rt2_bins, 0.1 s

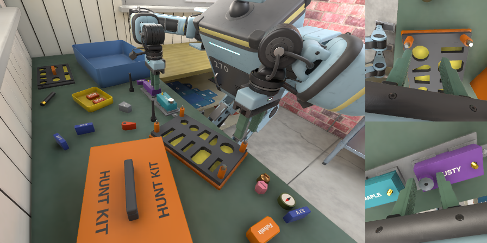R 416 -147 60, 0 0 -100, -11 -99 0, 33. L 385 323 136, 0 0 -100, 100 0 0, 45. Base. Camera 726 498 419, -47 -63 -62, -83 55 7

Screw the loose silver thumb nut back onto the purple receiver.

0 128 128 128 128 128 169 179 128 128 128 128 128 128 150 128 128 128
